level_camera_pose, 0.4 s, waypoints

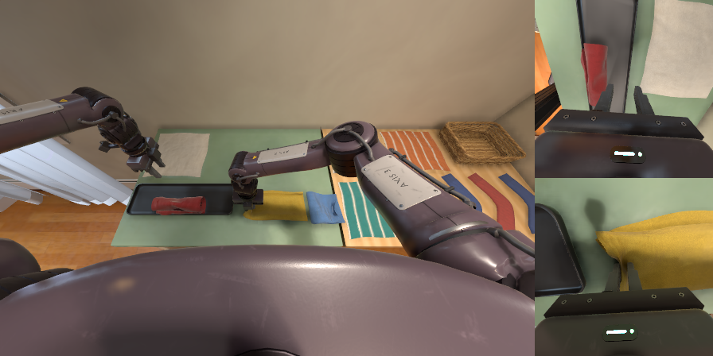R -69 715 270, 1 100 0, 100 -1 -2, 12. L -403 565 355, 0 100 0, 0 0 100, 37. Base. Head 0 60. Camera 1508, 0 87 49, 100 0 0
R483679318501600500600499498012 L399641339500600500500500600037 B500500500 E500500

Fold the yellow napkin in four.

R485678318500600500600500498006 E500499
